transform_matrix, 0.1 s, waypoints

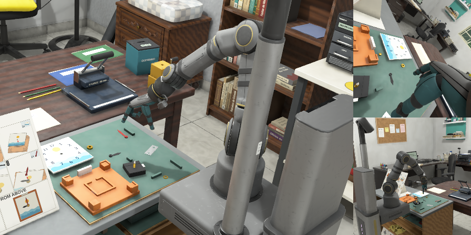R 470 20 138, -1 -1 -100, 87 49 -1, 61, tips 13 -10 103, 13 89 104, 5 37 63. Base. Camera -593 960 974, 60 -63 -49, -68 -73 10
matrix: -0.495 0.869 -0.008 0.470 0.869 0.495 -0.005 0.020 -0.001 -0.009 -1.000 0.138; gripper: 0.061; thumb: 0.013 -0.010 0.103; index: 0.013 0.089 0.104; middle: 0.005 0.037 0.063
base: 0.000 0.000 0.000

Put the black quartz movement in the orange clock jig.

matrix: -0.500 0.866 0.000 0.470 0.866 0.500 0.000 0.026 0.000 0.000 -1.000 0.136; middle: 0.006 0.036 0.063
